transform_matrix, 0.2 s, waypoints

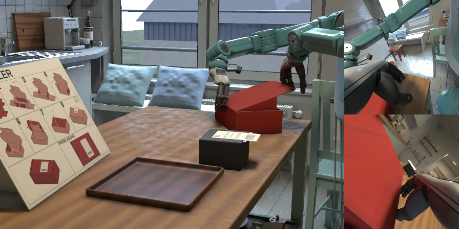R 617 -27 916, 16 15 -97, 11 98 17, 44, tips 11 17 124, 21 75 125, 4 76 125. L 363 26 983, -32 -10 -94, -28 96 -1, 42, tips 15 -18 124, 21 -76 126, 6 -74 125. Base. Camera 1079 1603 1253, -18 -96 -21, -98 18 0
right matrix: -0.980 0.113 0.163 0.617 0.138 0.978 0.154 -0.027 -0.142 0.174 -0.974 0.916; gripper: 0.044; thumb: 0.011 0.017 0.124; index: 0.021 0.075 0.125; middle: 0.004 0.076 0.125
left matrix: -0.906 -0.278 -0.321 0.363 -0.259 0.961 -0.100 0.026 0.336 -0.007 -0.942 0.983; gripper: 0.042; thumb: 0.015 -0.018 0.124; index: 0.021 -0.076 0.126; middle: 0.006 -0.074 0.125
base: 0.000 0.000 0.000

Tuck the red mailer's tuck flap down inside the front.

right matrix: -0.980 0.117 0.162 0.616 0.142 0.978 0.154 -0.025 -0.140 0.174 -0.975 0.915; gripper: 0.043; thumb: 0.018 0.018 0.124; index: 0.021 0.076 0.125
left matrix: -0.928 -0.294 -0.228 0.369 -0.286 0.956 -0.070 0.027 0.239 0.000 -0.971 0.968; gripper: 0.044; index: 0.022 -0.076 0.125; middle: 0.003 -0.078 0.126
